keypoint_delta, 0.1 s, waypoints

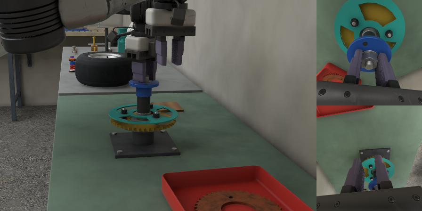R 27 147 907, 0 100 0, -96 0 -30, 23. L -31 224 1098, 0 100 0, 66 0 75, 27. Base. Camera 418, 1 27 96, 100 -3 0

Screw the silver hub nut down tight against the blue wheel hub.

R501501501 L501500500507500507493500495 B500500500
